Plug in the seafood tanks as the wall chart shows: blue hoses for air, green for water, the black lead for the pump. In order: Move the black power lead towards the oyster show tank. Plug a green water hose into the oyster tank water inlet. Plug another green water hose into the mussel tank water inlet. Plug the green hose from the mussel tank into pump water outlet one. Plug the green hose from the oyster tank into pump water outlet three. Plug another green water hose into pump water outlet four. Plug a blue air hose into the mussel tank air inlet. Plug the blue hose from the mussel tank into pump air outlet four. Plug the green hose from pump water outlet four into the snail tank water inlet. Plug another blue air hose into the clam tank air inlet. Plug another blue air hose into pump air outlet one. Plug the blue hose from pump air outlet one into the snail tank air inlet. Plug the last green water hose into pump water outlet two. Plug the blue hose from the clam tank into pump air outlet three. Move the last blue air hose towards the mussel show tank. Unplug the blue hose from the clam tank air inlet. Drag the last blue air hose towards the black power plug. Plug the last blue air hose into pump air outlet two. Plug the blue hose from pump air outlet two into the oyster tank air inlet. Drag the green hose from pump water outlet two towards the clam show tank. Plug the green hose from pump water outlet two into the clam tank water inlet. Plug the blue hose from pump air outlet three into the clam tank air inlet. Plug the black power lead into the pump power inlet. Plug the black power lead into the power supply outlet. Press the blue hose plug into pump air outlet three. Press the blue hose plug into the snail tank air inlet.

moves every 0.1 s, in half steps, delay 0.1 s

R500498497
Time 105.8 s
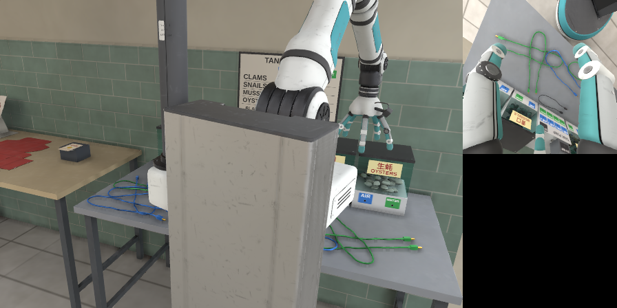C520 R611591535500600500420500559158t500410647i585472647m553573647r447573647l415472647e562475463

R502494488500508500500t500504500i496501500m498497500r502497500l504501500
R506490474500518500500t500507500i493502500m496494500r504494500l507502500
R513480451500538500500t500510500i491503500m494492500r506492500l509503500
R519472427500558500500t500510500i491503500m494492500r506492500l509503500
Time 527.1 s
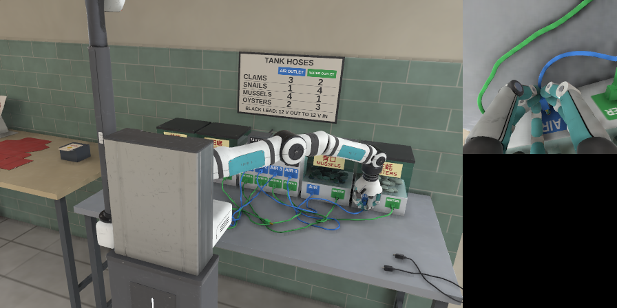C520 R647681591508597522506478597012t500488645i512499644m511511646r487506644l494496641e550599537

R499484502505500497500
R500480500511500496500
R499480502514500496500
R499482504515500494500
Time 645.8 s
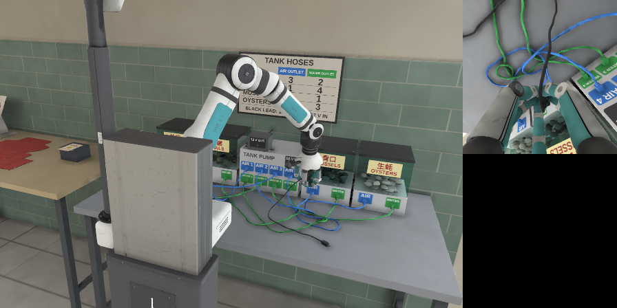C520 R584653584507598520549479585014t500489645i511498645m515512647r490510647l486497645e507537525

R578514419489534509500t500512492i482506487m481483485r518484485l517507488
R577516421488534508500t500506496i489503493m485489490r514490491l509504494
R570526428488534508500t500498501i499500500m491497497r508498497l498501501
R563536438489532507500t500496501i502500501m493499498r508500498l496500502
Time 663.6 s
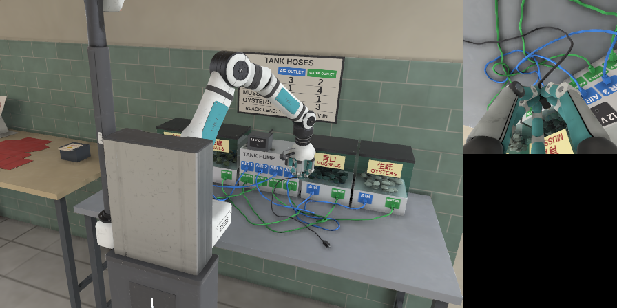C520 R573646592508598517535481592012t500489645i512499645m512511646r488507645l493497643e501534526

R447504563512478492500
R469516555511482493500
R491528545508486494500
R507532535507492495500
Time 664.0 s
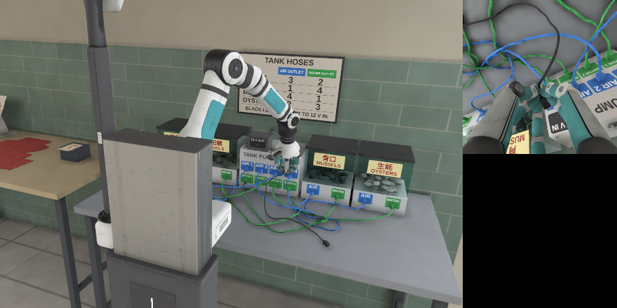C520 R564648606510596526519473594012t500489645i512499645m512511646r488507645l493497643e496533528

R508526522
R505516512
R503506505
hold
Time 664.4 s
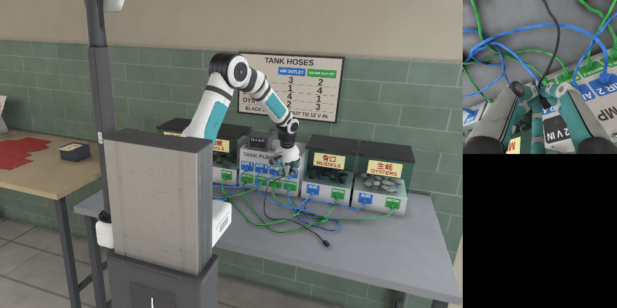C520 R565653611511595528516470594012t500489645i512499645m512511646r488507645l493497643e500536532

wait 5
R501498498
hold
hold
hold
hold
R507488514503498500500
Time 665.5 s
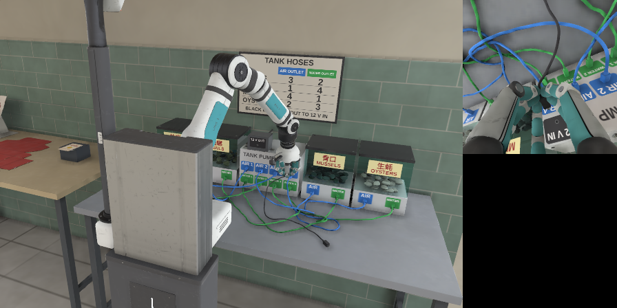C520 R566653611511595528516470594012t500489645i512499645m512511646r488507645l493497643e500536533

R516480531
R516484537
R513492534
R509498526
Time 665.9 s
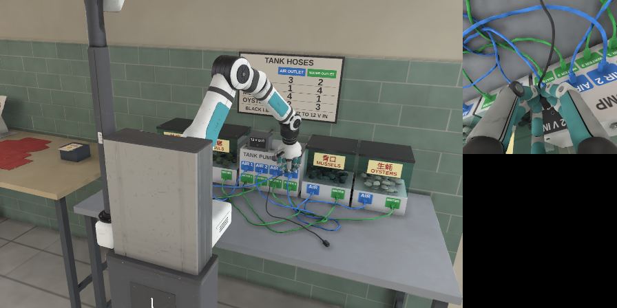C520 R569651618511595529515469594012t500489645i512499645m512511646r488507645l493497643e502538535

R507500519
R505502512
R504500508503502500500
R502492504504502498500
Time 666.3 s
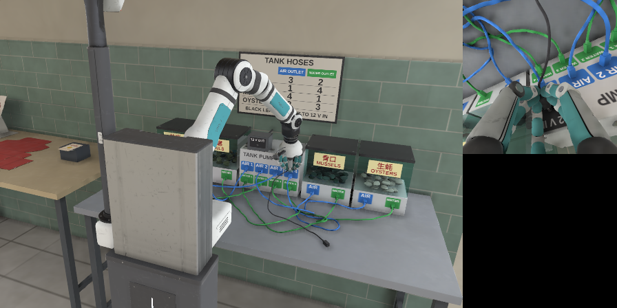C520 R570651622511595529516469594012t500489645i512499645m512511646r488507645l493497643e504540538

R500484500505500497500
R498480499507500498500
R500482500506500500500r517486487
R500488503504500498500
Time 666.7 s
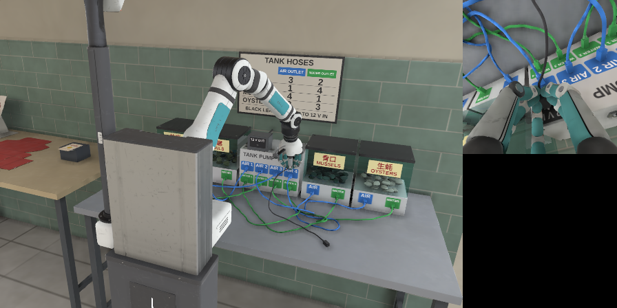C520 R571648623513594533516465592012t500489645i512499645m512511646r488507645l493497643e503539537

R503494505
hold
R502498504
hold
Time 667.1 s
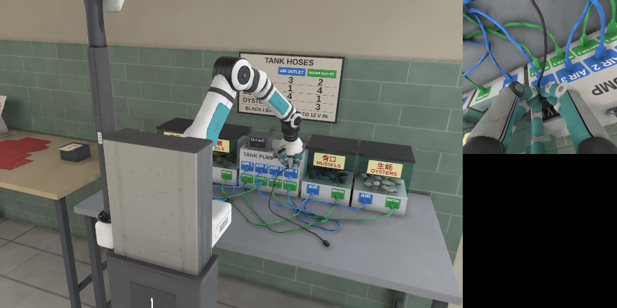C520 R571648623513593534515464592011t500488645i512498645m513510646r489506645l493496643e502539537

hold
R502494504511500496500
R502492504519500493500
R502490501516500493500l515507489
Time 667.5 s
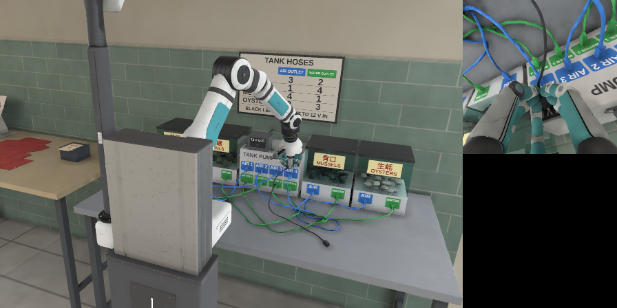C520 R571648623514592536515462591011t500488646i512498645m513510646r489506645l493496643e502538536

R502492501511500496500
R505496507
R507496514
R507496516
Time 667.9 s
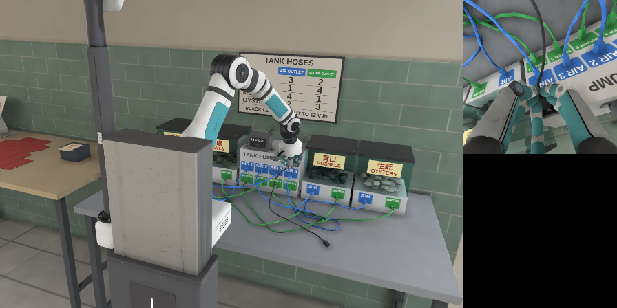C520 R571647624516588544514454588011t500487646i512497645m513510646r489506645l493495643e501537534

R507494519
Ri481506487
R505496509r516489488l515509489
hold
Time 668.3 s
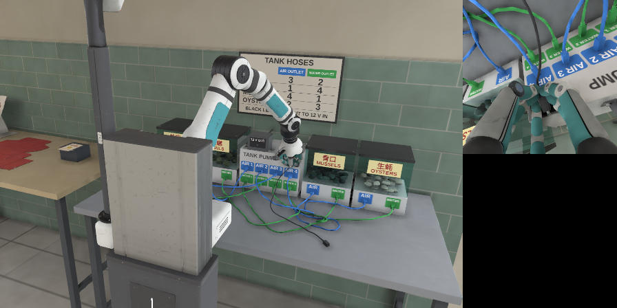C520 R572647626517588544514454587011t500487646i510496644m513508646r489504644l493494644e502538535

hold
hold
R501496498
R500496494
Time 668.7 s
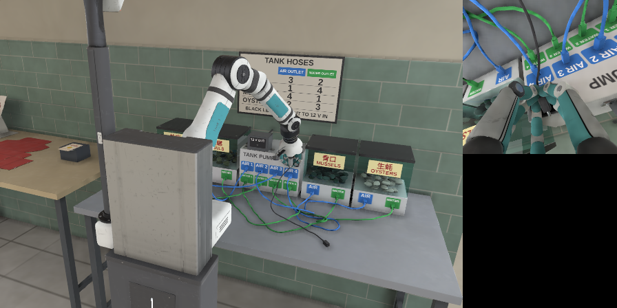C520 R572647626517588544514453587010t500488646i510496644m513508645r489505644l493495644e502538535

R494498485497500500500
R491502474496500502500
R489506467493500502500m483485486
R488510464490500502500
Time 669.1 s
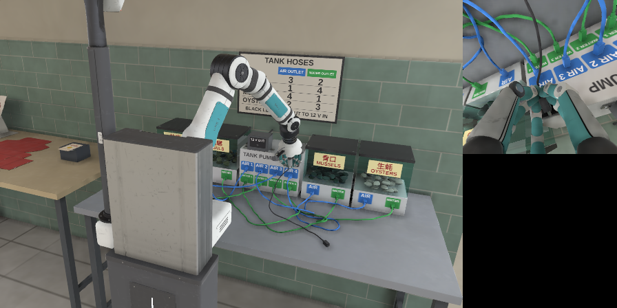C520 R570647622516589543514455588010t500488645i509496644m512509646r488506645l493496644e501537534

R487514466488500505500
R487516466488500505500
R489516467488500505500
R489512470489500504500
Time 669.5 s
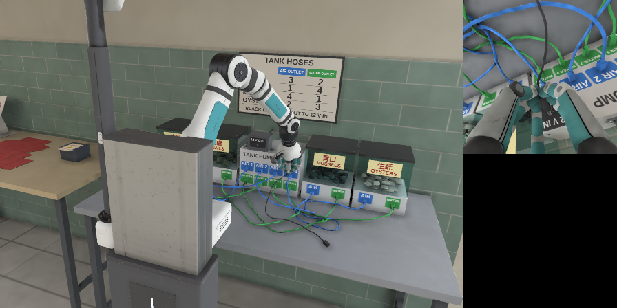C520 R568651615513593535515463592011t500488645i509497644m512509646r488506645l493496644e500536532

R491510477492500504500
R494506485496500502500
R498502493497500500500
hold
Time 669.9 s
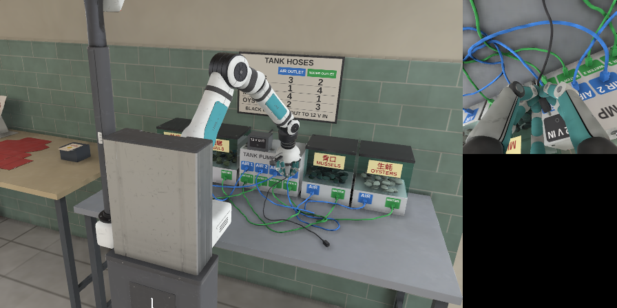C520 R566653611511595530516468594011t500488645i509497644m512509646r488506645l493496644e500536532

hold
R504496485499500502500
R510494469499502502500
R521490450497506503500
